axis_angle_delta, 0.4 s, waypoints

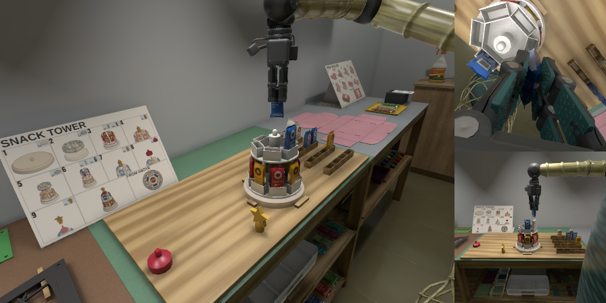R 704 -242 1090, 0 0 -100, -14 -99 0, 15. Base. Camera 734 480 1246, 16 -89 -42, -99 -15 -5

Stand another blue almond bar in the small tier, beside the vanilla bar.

position: -0.1 -0.1 -3.1; rotation: -0.14 0.89 0.42 0.1; gripper: 0.7
base: 0.0 0.0 0.0
